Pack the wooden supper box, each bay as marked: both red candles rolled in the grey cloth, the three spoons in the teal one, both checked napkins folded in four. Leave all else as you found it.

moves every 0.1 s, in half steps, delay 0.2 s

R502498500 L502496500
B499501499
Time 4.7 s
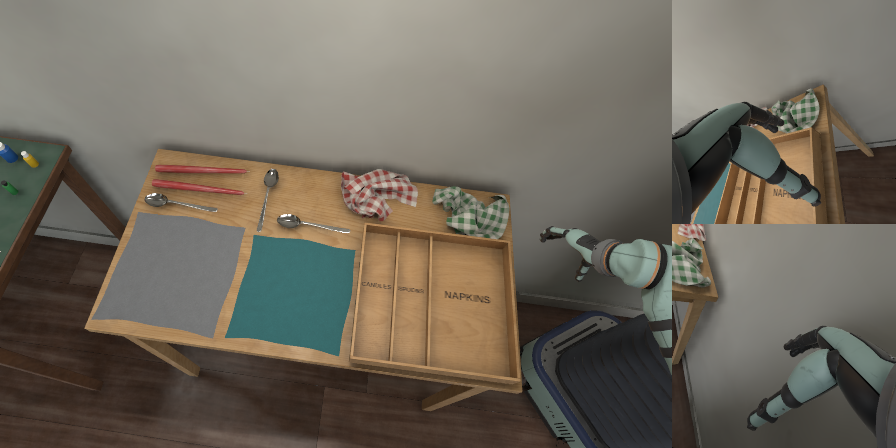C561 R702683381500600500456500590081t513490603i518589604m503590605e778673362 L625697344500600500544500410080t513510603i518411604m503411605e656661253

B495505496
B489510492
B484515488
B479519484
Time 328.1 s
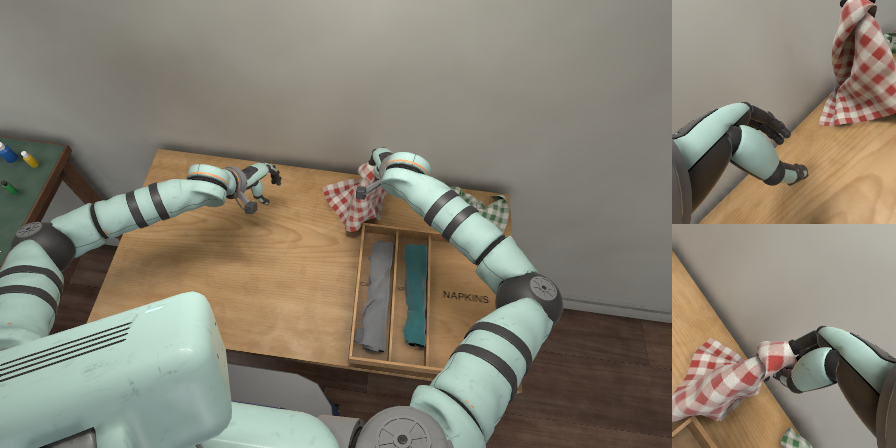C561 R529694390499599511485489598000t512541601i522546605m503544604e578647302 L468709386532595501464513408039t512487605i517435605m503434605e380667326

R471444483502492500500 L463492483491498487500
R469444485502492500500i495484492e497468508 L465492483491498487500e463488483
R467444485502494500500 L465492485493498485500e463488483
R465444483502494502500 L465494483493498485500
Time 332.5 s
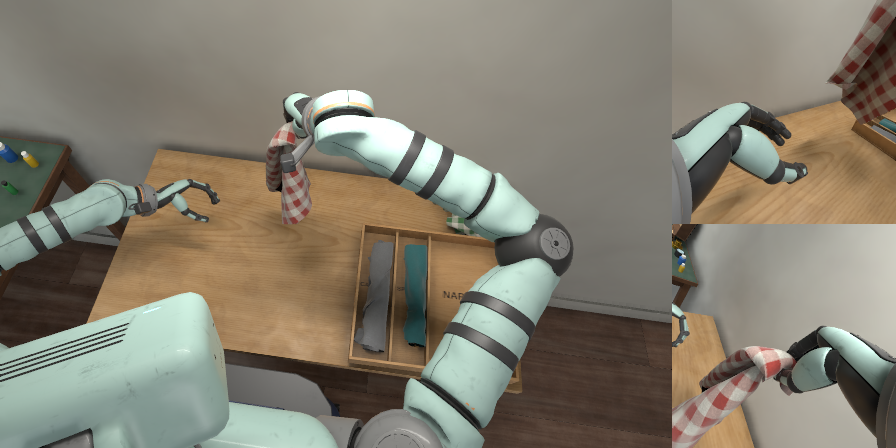C561 R489640372491598518455480587000t511541602i517547605m503544604e568620311 L439703371574564477470500404035t513485605i517436605m504437605e350661306

hold
hold
hold
hold
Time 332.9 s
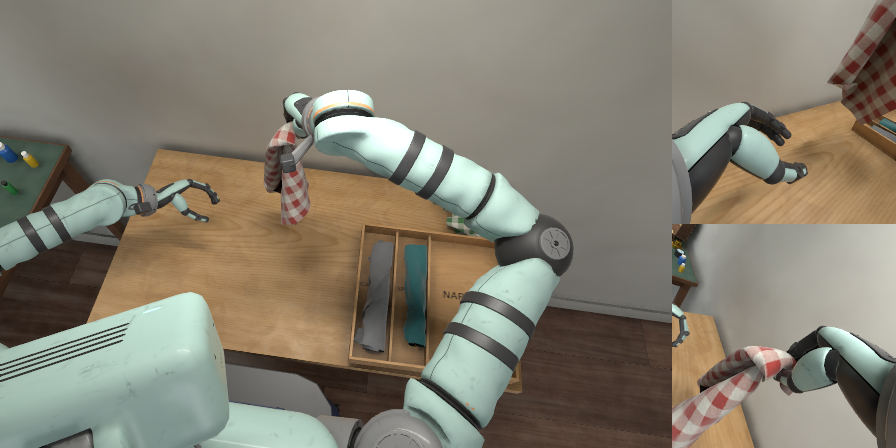C561 R489640372491598518455480587000t511541602i517547605m503544604e568620311 L439703371574564477470500404035t513485605i517436605m504437605e350661306

hold
hold
hold
hold
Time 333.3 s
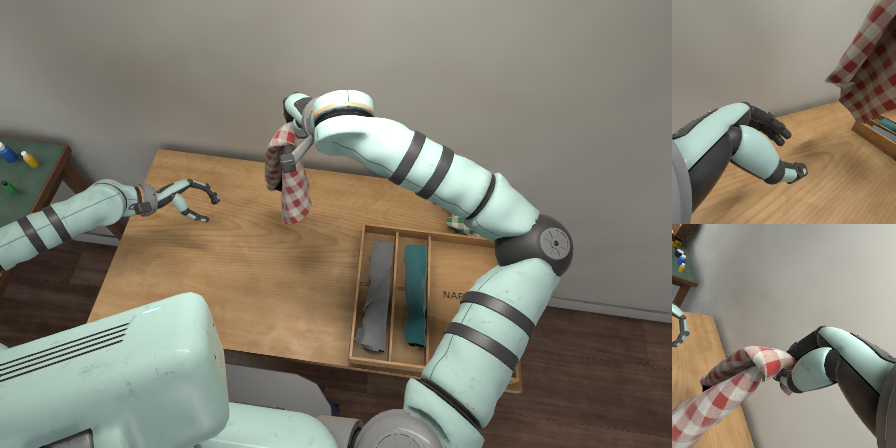C561 R489640372491598518455480587000t511541602i517547605m503544604e568620311 L439703371574564477470500404035t513485605i517436605m504437605e350661306

hold
hold
hold
hold
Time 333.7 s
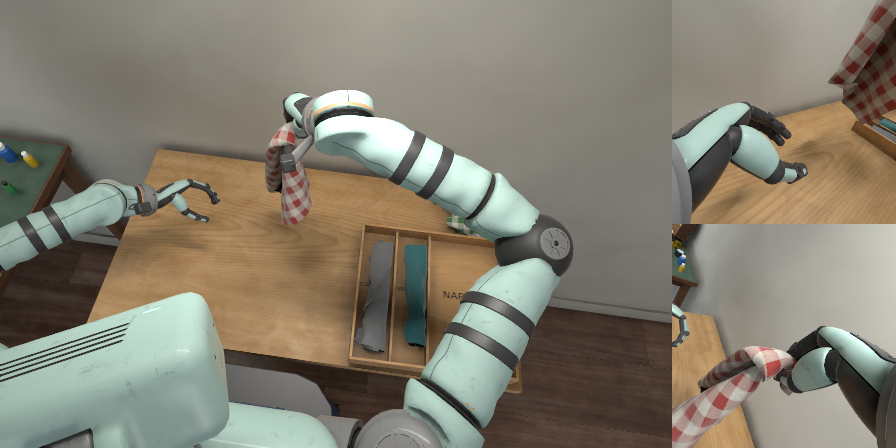C561 R489640372491598518455480587000t511541602i517547605m503544604e568620311 L439703371574564477470500404035t513485605i517436605m504437605e350661306

R500496496500508500500 L504498496500494496500
R500494496500516500500 L507496493499488490500
R501492494502518500500 L507496491499486488500e496498496
R499492494502518500500 L509496491499488488500
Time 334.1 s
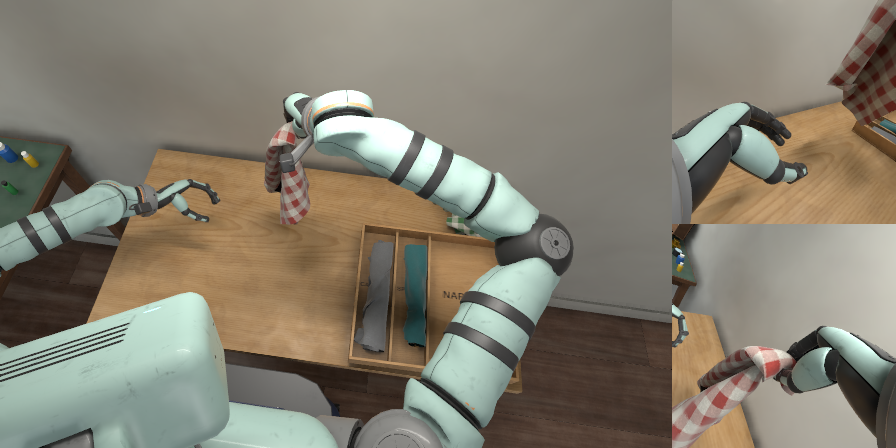C561 R489640372491598518459480589000t511540602i517547605m503545605e568619311 L439703371576562479473500404035t513485605i517436605m504437605e350661305

R498492496500518500500 L511496491499488488500
R500490496500520500500i500481491 L513498489499488486500e499510492
R500490496500520500500 L513496487499488486500e501524486
R499490494500518500500 L515494487499488488500e504536480
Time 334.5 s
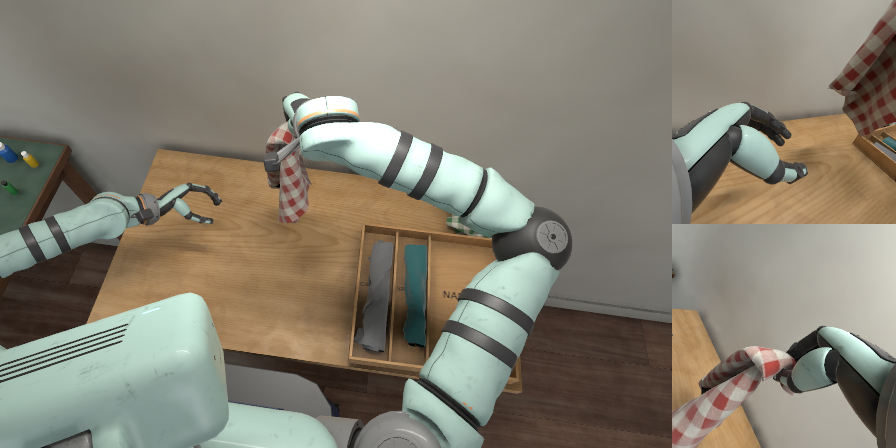C561 R489639372494598520472479594000t511540602i517547605m503544605e565615312 L441703369583554486483501401035t513485605i517436605m504437605e349661303

R499490494500518500500 L517494485499488488500e509552471
R499490494500520498500 L517494485499486488500e516566461
R499490494500520498500 L515494489499486486500e522570460
R499490494502520500500 L513496489499486486500e526568460
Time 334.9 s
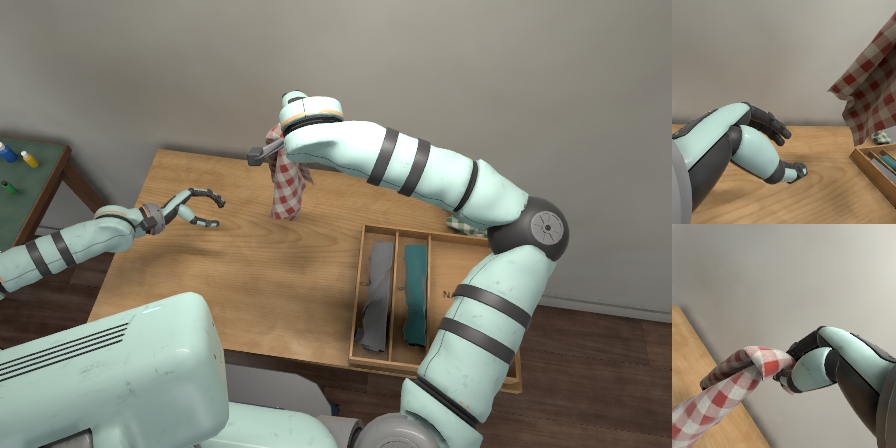C561 R489638371497598520484480597000t511540602i517547605m503544605e563612313 L444702367588547493491501400035t513485605i517436605m504437605e350668299

R500490496502518500500 L515496489499488488500e530564459
R500490496500518500500 L515496489501488488500e534560461
R500490496500520500500 L517496489501486488500e538556459
R498492496500520500500 L515496489503486490500m500499500e542556460
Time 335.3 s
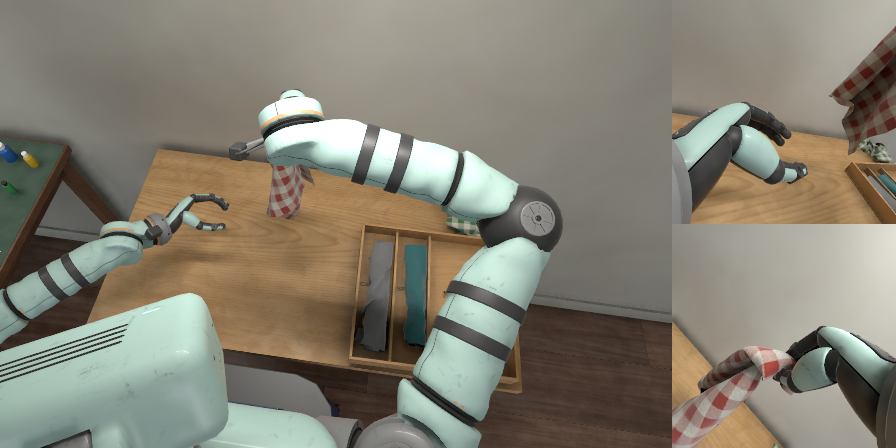C561 R488636371501598521500479598000t511540602i517547605m503544605e558606314 L447701366593537502502500400035t513485605i517436605m504437605e356685287

R498490496500518500500m501493496 L515494489503486490500
R498492496500520500500 L517496487503486488500t500501500
R499490494500520500500 L519494488503488488500
R499488494502518500500 L519494490503488490500i500499500
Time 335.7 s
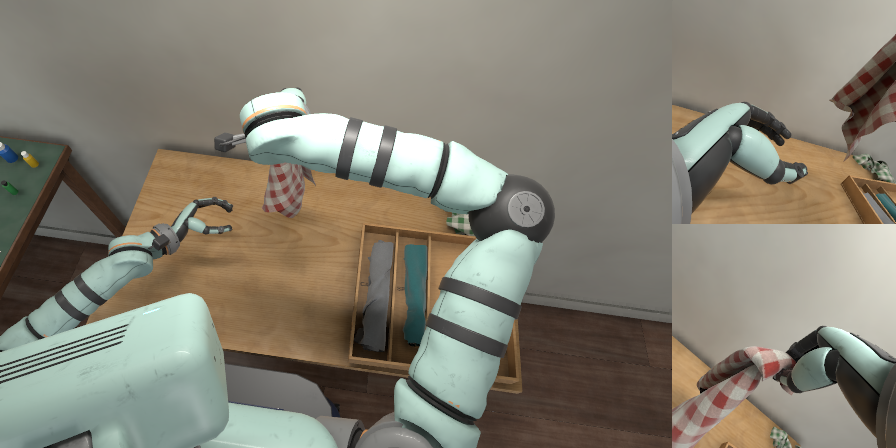C561 R488635371504598520515479597000t512540602i517547605m504544605e553601314 L450701364595529513513501401036t513485605i517436605m504436605e366697278

R500490496502518500500 L519494490503486490500
R498492496500520500500 L519494490503486490500t500501500m500499500
R498490496500520500500 L517496489503488490500
R498490496500520500500 L515496489503488490500i500499500
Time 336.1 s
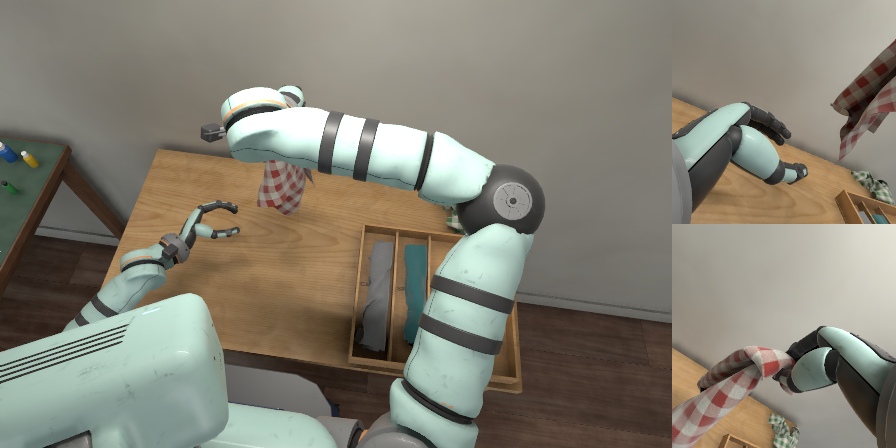C561 R487633370506598520529479593000t512540602i517548605m504544605e548596314 L454700362595521523523502403037t513486605i517436605m504436605e378705269

R498492496500518498500 L515496489503488490500
R500492496500518500500 L513496491503486490500t500501500m500499500
R500494496500520500500 L511496493503486488500
R500494498500518500500 L509496493503488490500
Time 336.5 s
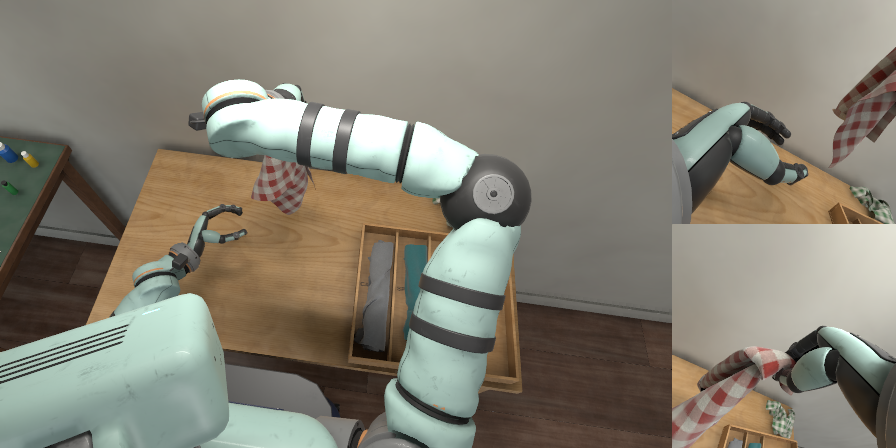C561 R487632370509598519541479589000t512540602i517548605m504544605e543593313 L457699361594514531531502405038t513486605i517435605m503435605e387709263

R498494498502510500500 L505498494501494494500
R500496498502504500500 L502498498
hold
hold
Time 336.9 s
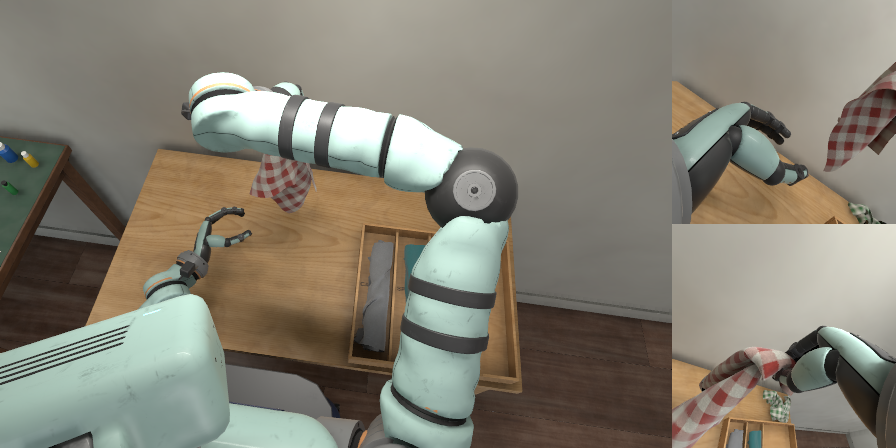C561 R487631370511598518552479583000t512540602i517548605m504544604e538589313 L458699360592507539539500408039t512487605i517435605m503434605e396711257

hold
hold
R500496496
hold
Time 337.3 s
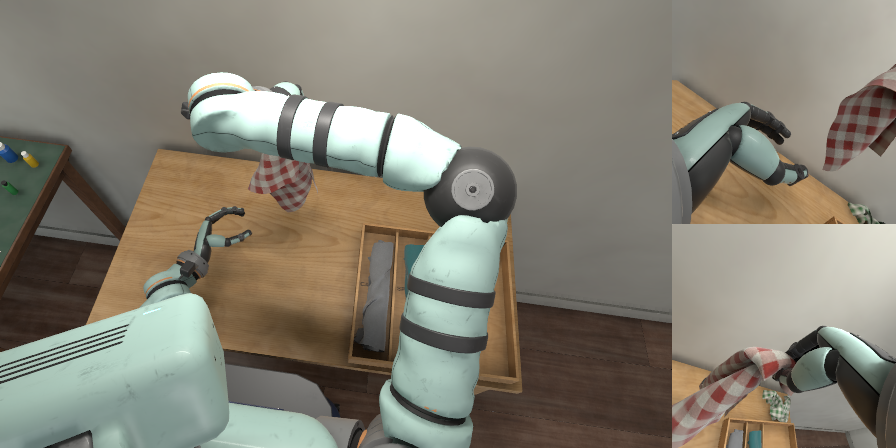C561 R487631370511598518552479583000t512540602i517548606m504544604e539589313 L459699360592507538539500408039t512487605i517435605m503434605e396711257

hold
hold
hold
hold
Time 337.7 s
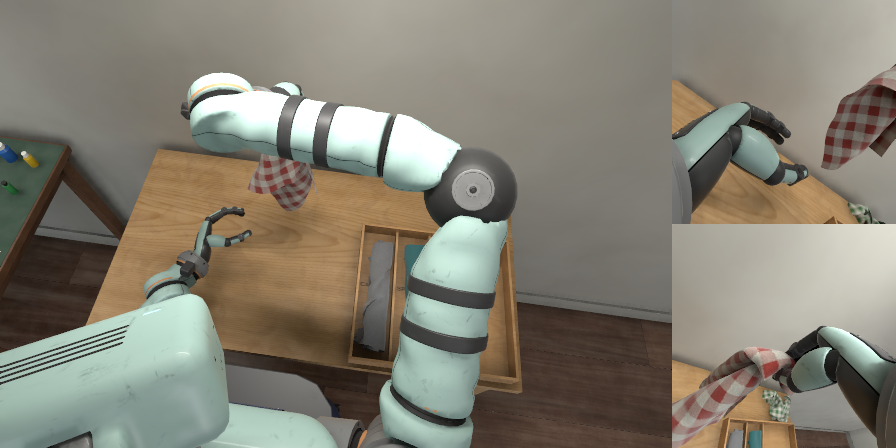C561 R487631370511598518552479583000t512540602i517548605m504544604e538589312 L459699360592507538538500408039t512487605i517435605m503434605e396711257

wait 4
L508496505500506500500
L515496511500514498500
R500498498 L520498518502518498500
L522498522502518498500
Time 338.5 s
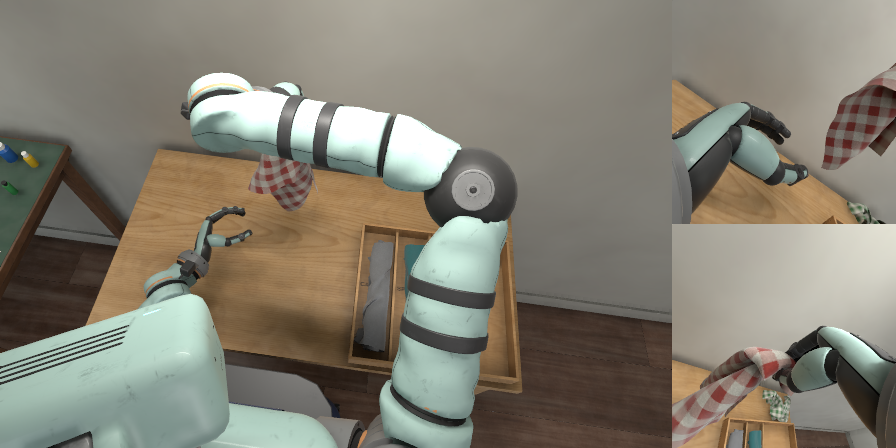C561 R487631370511598518552479583000t512540602i517548605m504544604e538589313 L460699361593507535535500406039t512487605i517435605m503434605e393710261

L526496520500520498500
L528496519500520498500
L526498518500518498500
L527498514500516500500
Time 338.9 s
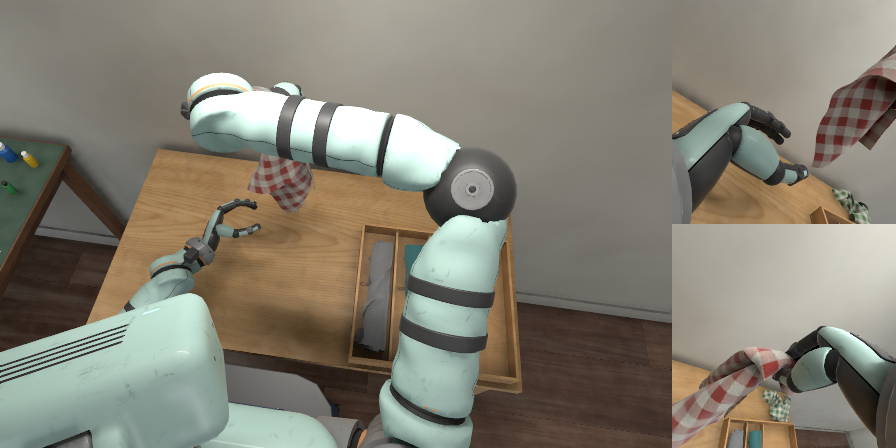C561 R487631370511598518552479583000t512540602i517548605m504544604e538589313 L465699365598505521521500402039t512487605i517435605m503434605e384706276

L529498509500510500500
L530496505
L532494503
L534496501
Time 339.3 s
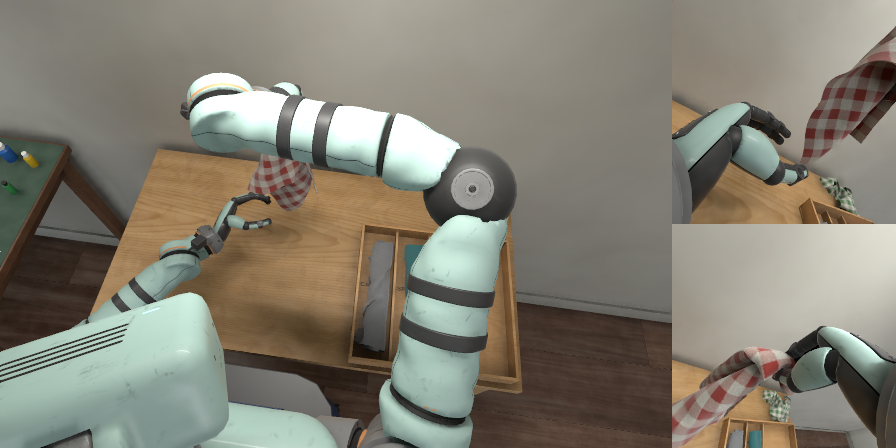C561 R486631370511598518552479583000t512540602i517548605m504544604e538589312 L471699369599503512512500401039t512487605i517435605m503434605e384704285

L534498501
L530498501
L524496500
L518496500
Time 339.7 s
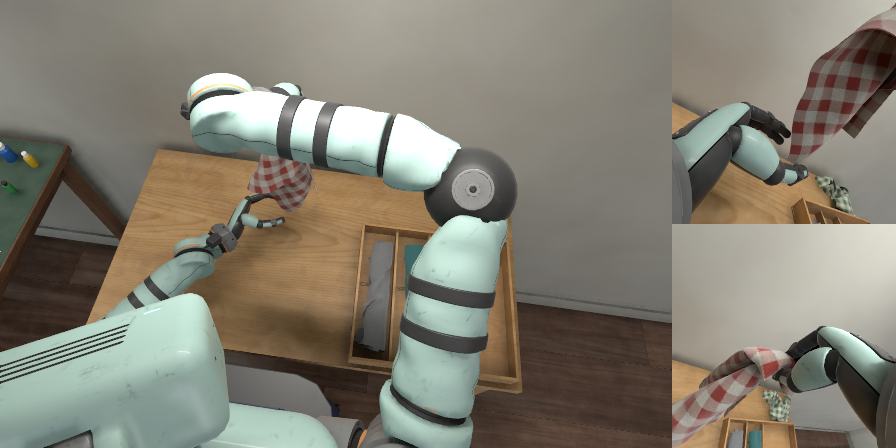C561 R487631370511598518552479583000t512540602i517548605m504544604e538589312 L479699369599504512512500401039t512487605i517435605m503434605e391705286

hold
hold
hold
hold
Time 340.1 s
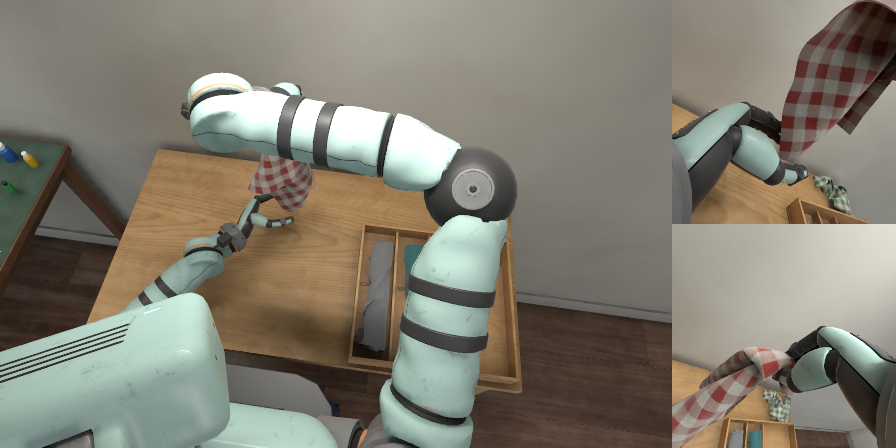C561 R487631370511598518552479583000t512540602i517548605m504544604e538589312 L482699370599504512512500401039t512487605i517435605m503434605e393706286

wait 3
Lt500498500i500502500m500501500
Lt501491499i500506499m500503499
Lt500497500i500502500m500501500
Lt501491498i500506499m500504499
L498496498t499500500i500501500m500502500
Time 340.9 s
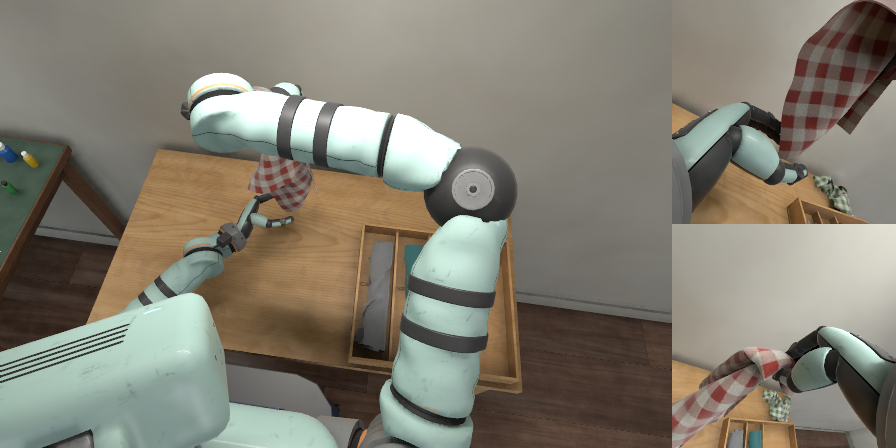C561 R487631370511598518552479583000t512540602i517548605m504544604e538589312 L482699370599504512512500401033t513483604i517438605m503436605e393706286

Lt500498500i500502500m500501500
L498496498t500492498i500505499m500502499
Lt500499500i500502500m500504500
L498496498t500498501i500503501
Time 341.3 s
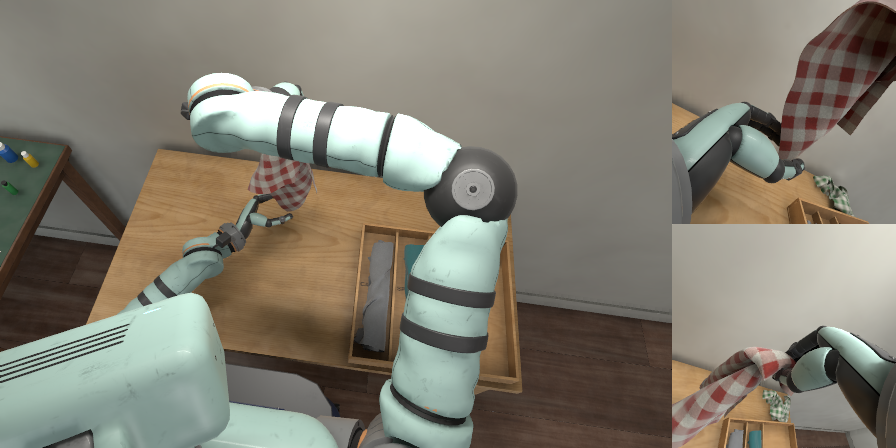C561 R487631370511598518552479583000t512540602i517548605m504544604e538589312 L481699370599504512512500401028t513480604i517440605m504438605e393706286

Lm500503501
L498498498m500504501
Lt500495499i500504499m500502500
L500496498t500498500i500503500m500502500
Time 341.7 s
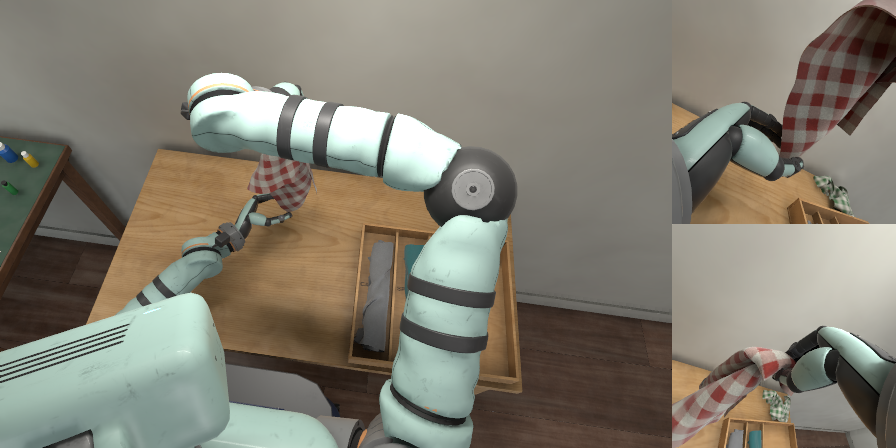C561 R487631370511598518552479583000t512540602i517548605m504544604e538589312 L481699370599504512512500401021t513477604i517444606m504441605e393706286

Lt500498499i500503499
Lt501490497i500507498m500504499
Lt500499500i500501500m500502500
Lt500497500i500502500
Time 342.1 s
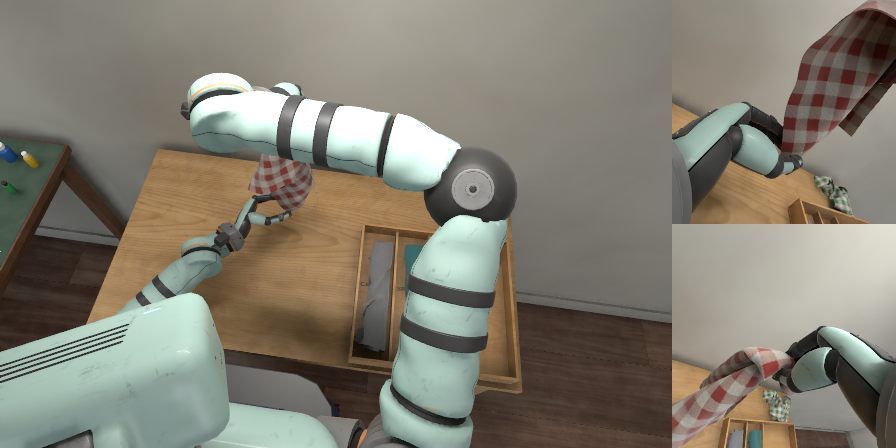C561 R487631370511598518552479583000t512540602i517548605m504544604e538589312 L481699370599504512512500401015t513474604i517448605m504444605e392706286

Lt500492497i500506498m500503499
Lt499503501i500498500m500501500
Li500496501
hold
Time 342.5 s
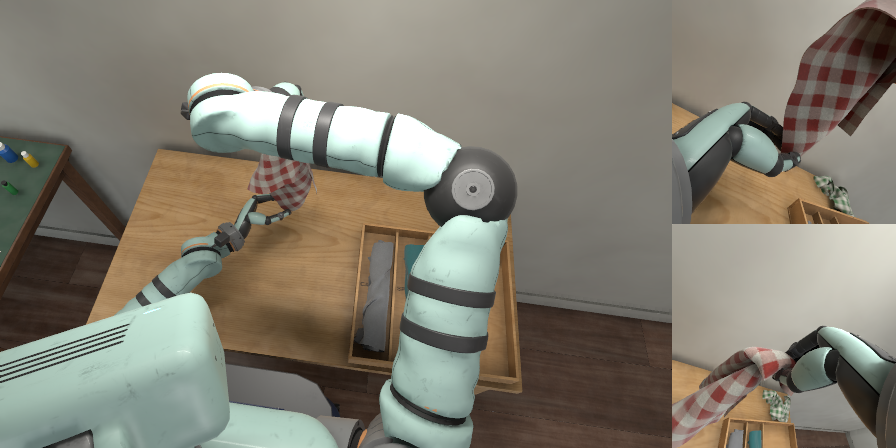C561 R487631370511598518552479583000t512540602i517548605m504544604e538589312 L481699370599504512512500401007t513469603i517451604m504447605e392706286

Lt500504501
Lt500496500i500504500m500504500
hold
Li500505500m500505500
